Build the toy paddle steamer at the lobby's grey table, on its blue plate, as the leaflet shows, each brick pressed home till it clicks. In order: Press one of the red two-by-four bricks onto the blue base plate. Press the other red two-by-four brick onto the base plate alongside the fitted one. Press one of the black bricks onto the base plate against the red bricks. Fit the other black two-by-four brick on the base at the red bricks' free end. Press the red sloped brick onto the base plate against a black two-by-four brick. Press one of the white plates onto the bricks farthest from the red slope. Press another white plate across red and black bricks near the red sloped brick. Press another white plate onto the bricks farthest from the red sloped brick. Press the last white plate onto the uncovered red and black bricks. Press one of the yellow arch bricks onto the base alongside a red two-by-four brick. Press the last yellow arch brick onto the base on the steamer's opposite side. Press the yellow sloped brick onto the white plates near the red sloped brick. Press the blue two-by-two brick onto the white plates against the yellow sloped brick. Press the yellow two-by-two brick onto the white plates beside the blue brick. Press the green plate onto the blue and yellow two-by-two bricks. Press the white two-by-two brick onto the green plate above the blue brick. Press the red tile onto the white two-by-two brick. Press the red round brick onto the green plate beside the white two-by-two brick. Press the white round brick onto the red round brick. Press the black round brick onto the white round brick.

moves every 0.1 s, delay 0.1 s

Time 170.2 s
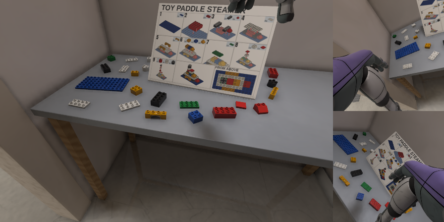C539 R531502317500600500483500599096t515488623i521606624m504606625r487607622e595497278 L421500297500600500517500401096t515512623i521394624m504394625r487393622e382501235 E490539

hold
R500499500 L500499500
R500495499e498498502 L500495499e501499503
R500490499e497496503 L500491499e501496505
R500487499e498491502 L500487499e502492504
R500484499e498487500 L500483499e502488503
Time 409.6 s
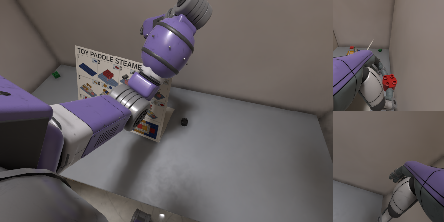C555 R593499300500600500550500587096t515488623i521606624m504606625r487607622e607499227 L489573386502579562600500496016t517475607i517434608m507455562r489457556e472576308 E530555

B493532553
B494531551
B494528547
B495522537
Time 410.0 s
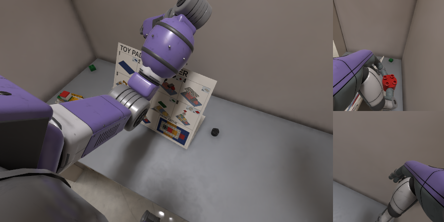C555 R593499300500600500550500587096t515488623i521606624m504606625r487607622e609499224 L489573386503579562600500496016t517475607i517434608m507455562r489457556e475576307 E530555

B497517528
B499510516
hold
hold
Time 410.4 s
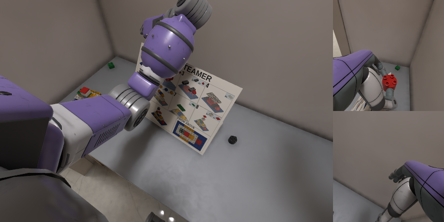C555 R593499300500600500550500587096t515488623i521606624m504606625r487607622e608499227 L489573386503579562600500496016t517475607i517434608m507455562r489457556e473576308 E530555

hold
hold
hold
hold
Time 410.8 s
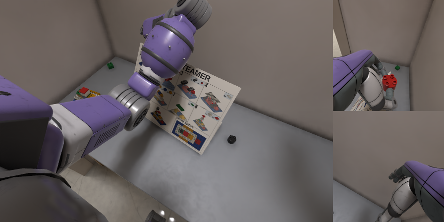C555 R593499300500600500550500587096t515488623i521606624m504606625r487607622e608499227 L489573386502579562600500496016t517475607i517434608m507455562r489457556e472576308 E530555

hold
hold
L493506494500501500500
L485514487500502500500
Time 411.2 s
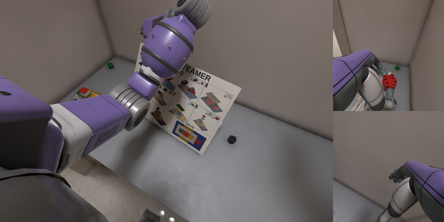C555 R593499300500600500550500587096t515488623i521606624m504606625r487607622e608499227 L489573386503579562600500496016t517475607i517434608m507455562r489457556e472576308 E530555

L476523480500503500500
L470529474500504500500e474532467
L464534469500505500500e468534457
L461536467500506500500e466533449
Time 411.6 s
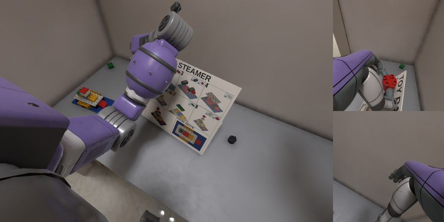C555 R593499300500600500550500587096t515488623i521606624m504606625r487607622e608499227 L478584377506579562600499490016t517475607i517434608m507455562r489457556e463586298 E530555

L458539465500507501500e464529442
L458540464499508501500
L459538466500508500500
L459541466500507500500
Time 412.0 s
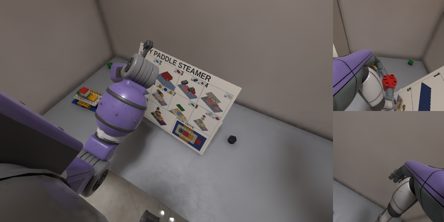C555 R593499300500600500550500587096t515488623i521606624m504606625r487607622e608499227 L460600362513579560598500479016t517475607i517434608m507455562r489457556e446598274 E530555

L461544467500507501500e452494440
L464547470500508501500
L469553474499507500500
L475555478499506500500e477486463
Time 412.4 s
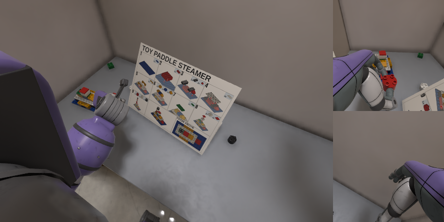C555 R593499300500600500550500587096t515488623i521606624m504606625r487607622e608499227 L444620348519579559595500468016t517475607i517434608m507455562r489457556e426597248 E530555

L482553484500506500500e485489476
L489545491500505500500e495495487
L496534496e502500496
L499523498500501500500
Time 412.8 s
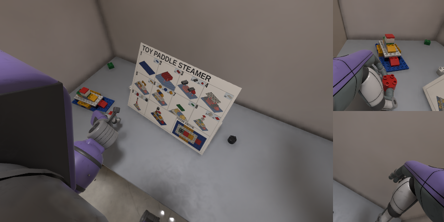C555 R593499300500600500550500587096t515488623i521606624m504606625r487607622e608499227 L438641342524579556592500461016t517475607i517434608m507455562r489457556e420592237 E530555

L500511500
L500504500
hold
hold
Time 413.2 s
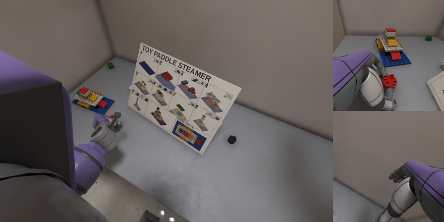C555 R593499300500600500550500587096t515488623i521606624m504606625r487607622e608499227 L437646342524579557592500460016t517475607i517434608m507455562r489457556e421593237 E530555

L500503500501501499500
L500507500502502498500
L500508500
L500506500
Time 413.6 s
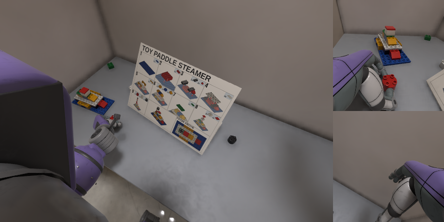C555 R593500300500600500550500587096t515488623i521606624m504606625r487607622e608499227 L438647342526578557591499459016t517475607i517434608m507455562r489457556e420593236 E530555

hold
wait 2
L501500500t500494498i501507498
Lt501500500i500501500
L501499500t500501500i500499500
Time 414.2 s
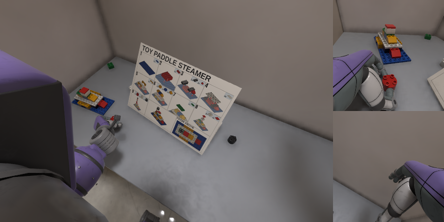C555 R593499300500600500550500587096t515488623i521606624m504606625r487607622e608499227 L438649342527577557591499459016t517475607i517434608m507455562r489457556e421593236 E530555

Lt500502500i500498500
L500500500t499503500i500498500
L500500500t499503500i499497499
L500496500t499505499i499494499m500501504r500501504
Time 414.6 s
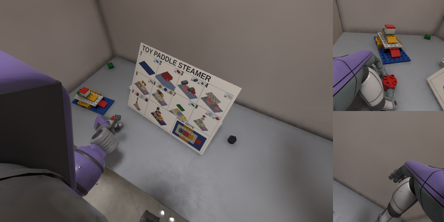C555 R593499300500600500550500587096t515488623i521606624m504606625r487607622e608499227 L438648342527577557591499459019t517477607i517432608m507455562r489457556e421593236 E530555

L500491500t500502499m500502507r501502506
L500484500m500501508r501503507
L500479500m500500506r500501505e492496499
L500478501m500500505r500500504e491496500
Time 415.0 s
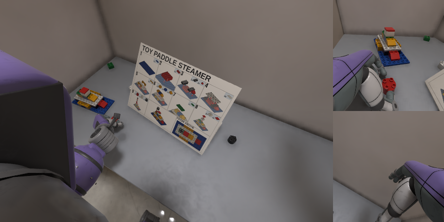C555 R593500300500600500550500587096t515488623i521606624m504606625r487607622e608499227 L438645342527577557591499459024t516481606i516426608m507457569r490459561e420592236 E530555

L500482501e493497500
L500490500r500500502e496498500
hold
hold
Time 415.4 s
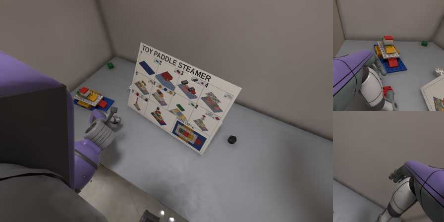C555 R593499300500600500550500587096t515488623i521606624m504606625r487607622e608499227 L438637342527577557591499459024t516480606i516426608m507457574r490460565e417591236 E530555

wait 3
Lt500502504i500497506m499500505
Lt501509513i501487515m499498521
Lt502520517i504476516m498478542
Lt498527512i506475509m500445544
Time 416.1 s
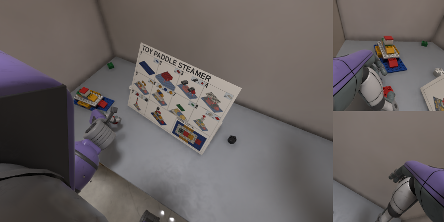C555 R593499300500600500550500587096t515488623i521606624m504606625r487607622e608499227 L438637342527577557591499459029t517483612i516420615m506457581r490460566e417591236 E530555

Lt499522504i506486503m501446528
Lt498512499m502463509
Lt499505499i502498500m501482500
hold
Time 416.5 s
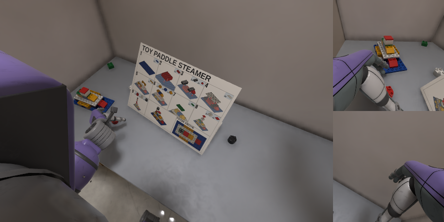C555 R593499300500600500550500587096t515488623i521606624m504606625r487607622e608499227 L438637342527577557591499459096t516510624i523396625m506402626r490460566e417591236 E530555

hold
hold
hold
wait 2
L499499500498500501500t500491502i500504501m500504500
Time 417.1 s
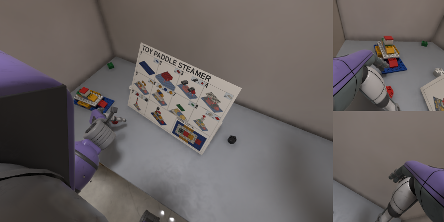C555 R593499300500600500550500587096t515488623i521606624m504606625r487607622e608499227 L438637342527577557591499459096t515512623i524395625m506394625r490460566e417591236 E530555

L499499500496500502500t500486502i500510501m500510500
L499498501493500504500t500484501i500511500m500512500
L500498501490500505500t500489500m500512500
L501498502488499505500t500491499i500507499m500512500
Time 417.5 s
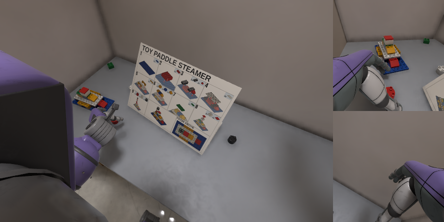C555 R593499300500600500550500587096t515488623i521606624m504606625r487607622e608499227 L438637342524581553591500459080t515499625i523406626m506403625r490460566e417591238 E530555

L501498501487499506500t500489500i500511500m500512500
L500497502487500506500t500494500i500512500m500511500
L500498502487500506500t500495500i500505500m500505500e500502524
L501498502486500506500t500501500m500501500
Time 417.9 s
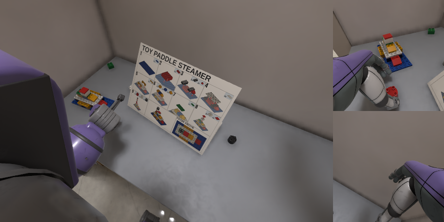C555 R593499300500600500550500587096t515488623i521606624m504606625r487607622e608499227 L437636342516593535591500459054t515487625i523419625m506419625r490460566e417592247 E530555

L501498502486499506500t500495500i500502500m500502500r500500499
L501498502487499506500t500499500r500500501
L501498501487500506500t500496500m500503500r501500500
L500499501488500505500t500501500m500501500r500500501
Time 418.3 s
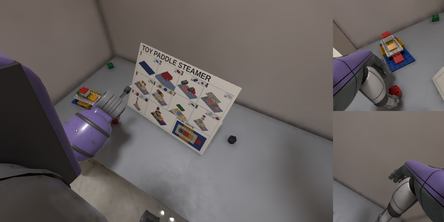C555 R593499300500600500550500587096t515488623i521606624m504606625r487607622e608499227 L437635342506599515592500460049t515485624i523421625m506421625r490460566e419593258 E530555

L500499502490500504500
L500499501492500503500t500501500
L500499500495500502500
L501499500498500501500
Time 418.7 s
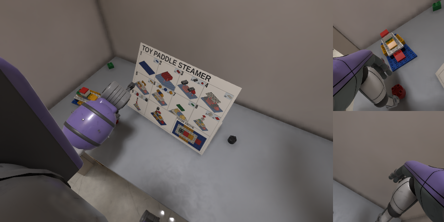C555 R593499300500600500550500587096t515488623i521606624m504606625r487607622e608499227 L437635342501600502592500460049t515485624i523421625m506422625r490460566e422594265 E530555

L500500500
hold
hold
L502514500t500497500i500503500m500503500
L503526500t500495500i500505500m500505500e505502499
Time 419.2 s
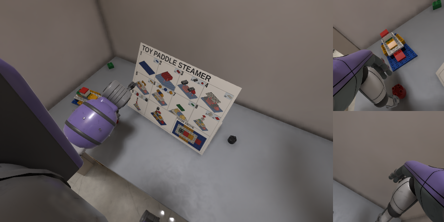C555 R593499300500600500550500587096t515488623i521606624m504606625r487607622e608499227 L437635342500600501592500460049t515485624i523421625m506422625r490460566e422594266 E530555

L502524500499499500500m500505500e504501500
L501513500t500495500i500505500m500505500
L501506500500500500500t500496500i500505500m500505500
Lt500496500i500505500m500505500
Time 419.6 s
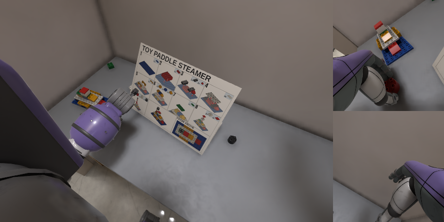C555 R593500300500600500550500587096t515488623i521606624m504606625r487607622e608499227 L438644342500600500592500461037t515480625i523427625m506428625r490460566e424594266 E530555

Lt500496500i500505500m500505500
Lt500495500i500505500m500505500
Lt500495500i500505500m500505500
Lt500499500i500501500m500501500
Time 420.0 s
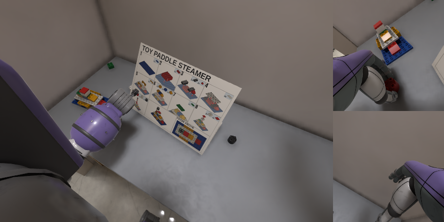C555 R593500300500600500550500587096t515488623i521606624m504606625r487607622e608499227 L438644342500600500592500461027t515476625i523433626m506434626r490460566e424595266 E530555

Lt501486496i499506498m500506497r500500498
Lt502473491i499512496m500511495r500500497
Lt503465486i498517494m499516493
Lm499516493r500500497
Lt503467487i497519494m499517493r500500497
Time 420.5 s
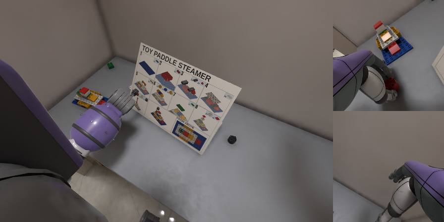C555 R593500300500600500550500587096t515488623i521606624m504606625r487607622e608499227 L438644342500600500592500461024t516473624i524434625m506435625r490460564e424595266 E530555

hold
L500498500r500500497
L499489500500502500500
L497479502500506500500t503466486r500499497
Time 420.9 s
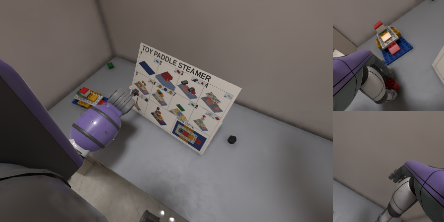C555 R593499300500600500550500587096t515488623i521606624m504606625r487607622e608499227 L438644342500600500592500461023t515473624i523434626m505435625r490460561e424595266 E530555

L491471506500513500500
L485468511500521500500
L478470516500526500500r500499498
L474476520500529500500e456470500
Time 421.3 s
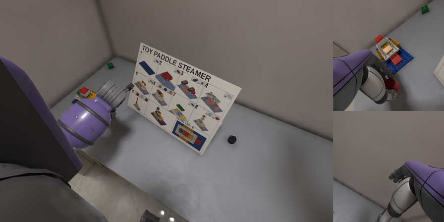C555 R593500300500600500550500587096t515488623i521606624m504606625r487607622e608499227 L434633345500600500583500444023t515473624i523434626m505435625r490459558e415590266 E530555

L472482521500530500500
L472485521500531500500
L471488521500531500500
L471490521500530500500
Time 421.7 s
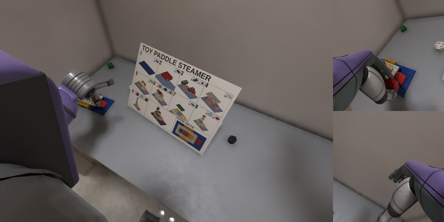C555 R593499300500600500550500587096t515488623i521606624m504606625r487607622e608499227 L423624353500600500550500413023t515473624i523434626m505435625r490458556e398576266 E530555

L471491522500530500500
L470492522500529499500
L469493523500529499500
L469493524501529500500
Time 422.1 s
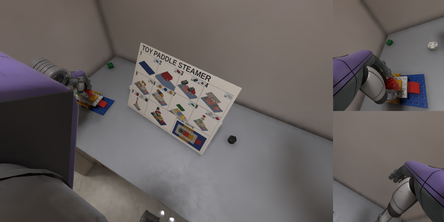C555 R593499300500600500550500587096t515488623i521606624m504606625r487607622e608499227 L412620362500600499512499401023t515473624i523434626m505435625r490458556e387560269 E530555

L469495524501526500500
L470499523501522500500
L479505516501515500500
L489511508500509500500
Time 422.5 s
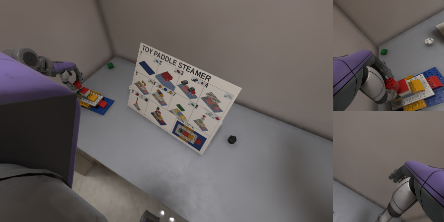C555 R593499300500600500550500587096t515488623i521606624m504606625r487607622e608499227 L397618373500600500469500405023t515473624i523434626m505435625r490458556e386550280 E530555

L496510502500504500500
hold
hold
L500500500
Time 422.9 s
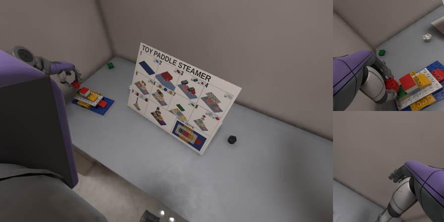C555 R593499300500600500550500587096t515488623i521606624m504606625r487607622e608499227 L394621375500600500461500408023t515473624i523434626m505435625r490458556e388552284 E530555

L500501500500501500500
L499505500500503498500
L500510499500504497500
L501515500500503497500
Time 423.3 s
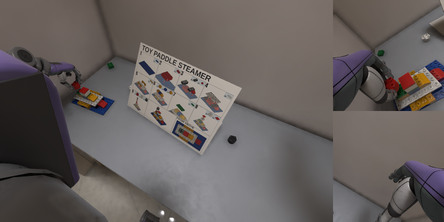C555 R593499300500600500550500587096t515488623i521606624m504606625r487607622e608499227 L393623375502600500458501409023t515473624i523434626m505435625r490458556e389554284 E530555

L501517500
L501512500
L501505499t502467487i498519493m501516493r500499500
L500503499
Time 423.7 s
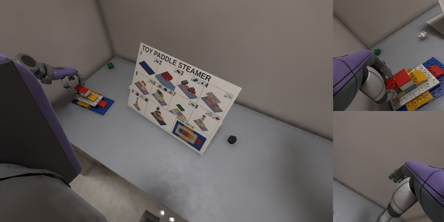C555 R593499300500600500550500587096t515488623i521606624m504606625r487607622e608499227 L394628375504600500457502410023t515473624i523434626m505435625r490458556e392558286 E530555

L500503500
L500504500
L500505499
L500508499499500501500
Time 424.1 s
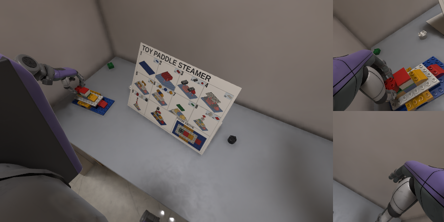C555 R593499300500600500550500587096t515488623i521606624m504606625r487607622e608499227 L394629375504600500457502410023t514473624i525435625m507435625r490457556e393559286 E530555

L500511498
hold
Lt504466486
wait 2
L500503499t502480494i498510497m499509497
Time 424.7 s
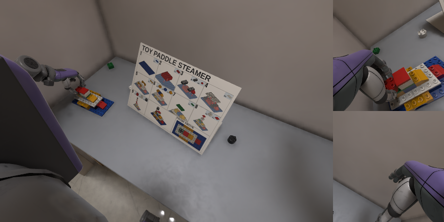C555 R593499300500600500550500587096t515488623i521606624m504606625r487607622e608499227 L394630375503600500457501410023t515473624i525435625m507435625r490457556e393560287 E530555

L500500500t500498500i500501500m500501500
L500499501t500501500i500499500m500499500
Lt500501500i500499500m500499500
Lt500501500i500498500m500498500
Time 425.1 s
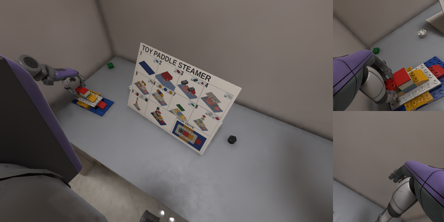C555 R593499300500600500550500587096t515488623i521606624m504606625r487607622e608499227 L394630375503600499457501410027t515476625i525434625m507434625r490457556e393559286 E530555

Lt500502500i500498500m500497500
Lt500507500i500492500m500492500r500501503
L500498500t500510500i499489500m500489500r500501505
L501489500t500508500r500501505
L504480500501501500500t500503500r500501505
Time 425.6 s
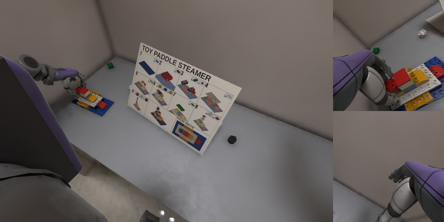C555 R593499300500600500550500587096t515488623i521606624m504606625r487607622e608499227 L394630375503600499457501410041t515482625i525426626m506426625r490458559e393559286 E530555

L517474501502503498500r500501505
L532476503503504497500r500501504e491487495
L546488509504504497500
L554503513504505497500
